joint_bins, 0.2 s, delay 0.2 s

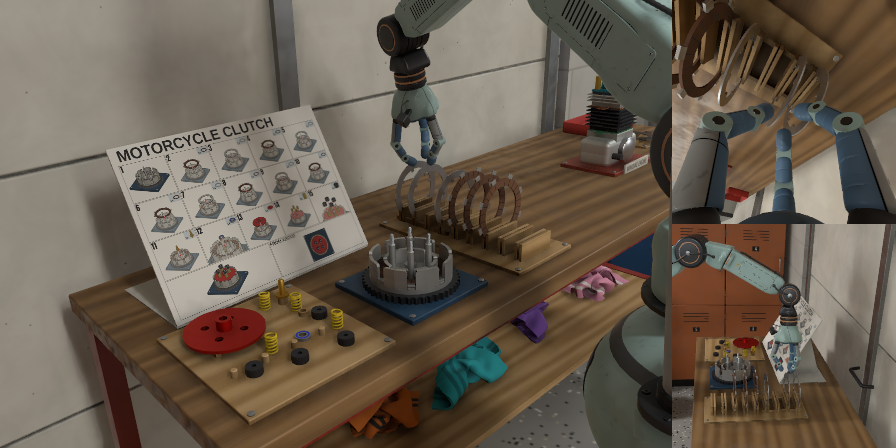R joints 16 46 66 -11 61 -10, 602 -220 990, -1 -19 -98, 100 -2 0, 26, tips 0 -21 147, 18 10 147, -18 10 146. Torso joints 306. Base. Camera -214 694 1334, 72 -59 -37, -65 -75 -6

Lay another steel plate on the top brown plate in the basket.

128 128 128 128 128 128 46 128 128 128 128 128 128 128 128 128 128 128 128 128
